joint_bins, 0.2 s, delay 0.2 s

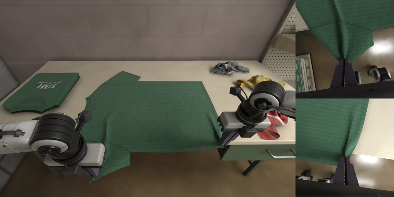R joints 83 60 -93 108 -103 76 -131, 471 -292 856, 16 0 -99, 1 -100 0, 3. L joints 75 51 -89 132 67 -87 82, 358 174 857, 15 0 -99, 0 -100 0, 4. Torso joints 356. Base. Head 0 40. Camera 155 0 1335, 77 0 -64, 0 -100 0

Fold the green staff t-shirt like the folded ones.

128 129 128 130 130 130 128 7 128 128 128 130 130 126 130 9 128 128 128 128 128 128
